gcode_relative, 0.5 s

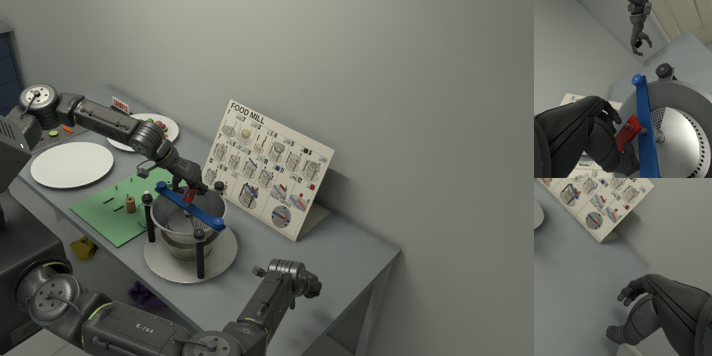R 534 -419 89, 0 0 -100, 100 9 0, 40, tips 13 13 104, 20 65 105, 5 66 105, -8 34 55, -18 33 50. L 536 -31 194, 15 6 -99, -53 85 -3, 21, tips 14 -16 91, 14 -62 91, 5 -36 62, -8 -34 54, -18 -33 49. Base. Camera -152 -850 1063, 62 50 -60, 66 -75 5

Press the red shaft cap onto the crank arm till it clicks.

T1 G91 G1 X0.0 Y0.0 Z0.0 A0.0 B0.0 C0.0 S40.3
T2 G91 G1 X0.0 Y0.7 Z27.3 A0.0 B0.0 C0.0 S21.0
T2 M100 (ring) 0.0 0.2 1.0
